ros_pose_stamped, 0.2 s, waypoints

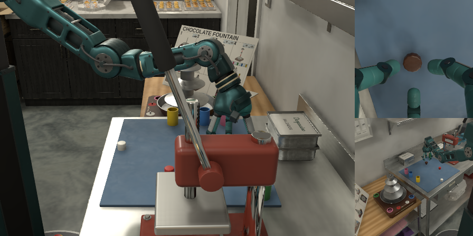R 692 46 960, -1 0 -100, -98 19 1, 42, tips 0 -29 153, 25 15 153, -25 14 152. Base. Camera 916 -831 1458, -35 83 -43, 92 39 0
pose: {position: {x: 0.6916, y: 0.0462, z: 0.9599}, orientation: {x: 0.637, y: -0.771, z: -0.002, w: 0.002}}
gripper: {position: 0.0415}
thumb: {thumb_x: 0.0000, thumb_y: -0.0291, thumb_z: 0.1525}
index: {index_x: 0.0253, index_y: 0.0146, index_z: 0.1526}
middle: {middle_x: -0.0250, middle_y: 0.0144, middle_z: 0.1525}
base: {forward: 0.0000, left: 0.0000, turn_left: 0.000}

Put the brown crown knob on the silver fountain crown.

pose: {position: {x: 0.6906, y: 0.0455, z: 0.9596}, orientation: {x: 0.636, y: -0.771, z: -0.001, w: 0.002}}
gripper: {position: 0.0417}
thumb: {thumb_x: 0.0000, thumb_y: -0.0291, thumb_z: 0.1530}
index: {index_x: 0.0258, index_y: 0.0143, index_z: 0.1527}
middle: {middle_x: -0.0258, middle_y: 0.0143, middle_z: 0.1529}
base: {forward: 0.0001, left: 0.0000, turn_left: 0.000}
